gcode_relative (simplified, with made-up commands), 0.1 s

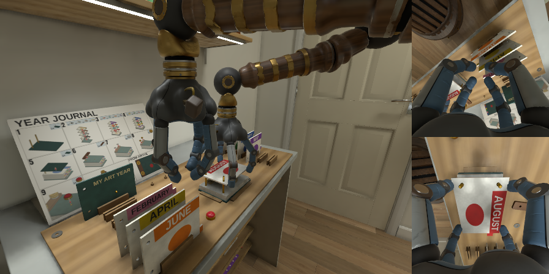R 551 11 874, -1 1 -100, 70 -71 -1, 150, tips 0 -85 179, 83 1 179, 2 85 179, -81 -2 179. L 505 251 987, 0 0 -100, -15 99 0, 33, tips 0 27 179, 27 0 178, 0 -26 179, -27 0 179. Base. Camera 249 504 1168, 59 -75 -30, -79 -61 -1

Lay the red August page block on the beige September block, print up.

T1 G91 G1 X-0.5 Y0.5 Z-7.9 A0.0 B0.0 C0.0 S134.4
